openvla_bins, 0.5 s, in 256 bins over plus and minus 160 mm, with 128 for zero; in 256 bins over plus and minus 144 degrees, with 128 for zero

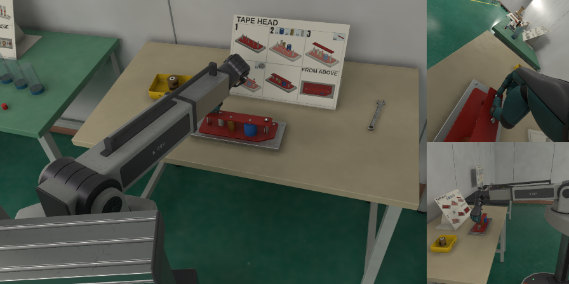R -17 -107 1481, 9 70 71, -90 -24 35, 0, tips 18 37 104, 19 58 104, 7 33 79, -8 29 71, -17 31 63. Base. Camera 1058, -10 -70 -71

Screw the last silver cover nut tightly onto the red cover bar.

130 130 126 133 164 164 0 128 131 126 129 125 126 128 127 124 128 128 124 128 128 125 128 128 128
